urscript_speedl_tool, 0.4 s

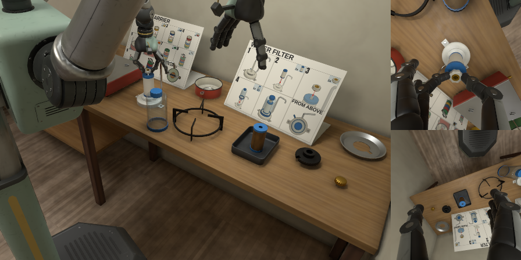R 123 319 755, 0 100 0, -63 0 77, 126, tips 0 -75 145, 23 74 147, 0 74 147, -23 74 147. L -177 608 1224, 1 100 0, -98 1 -20, 18, tips 0 19 144, 23 -78 145, 0 -18 146, -23 -77 145. Base. Camera 1550, 2 60 80, 100 -4 0

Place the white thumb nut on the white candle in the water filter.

speedl(in_tool([0.000, 0.000, 0.000, 0.00, 0.00, 0.00]), a=5) # right
rq_move(0) # right
set_thumb([0.000, 0.000, 0.000]) # right
set_index([0.000, 0.000, 0.000]) # right
set_middle([0.000, 0.000, 0.000]) # right
set_ring([0.000, 0.000, 0.000]) # right
speedl(in_tool([0.000, 0.000, 0.010, 0.00, 0.00, -0.03]), a=5) # left
rq_move(248) # left
set_thumb([0.000, 0.000, 0.000]) # left
set_index([0.000, 0.000, 0.000]) # left
set_middle([0.000, 0.000, 0.000]) # left
set_ring([0.000, 0.000, 0.000]) # left
set_base([0.000, 0.000, 0.000])
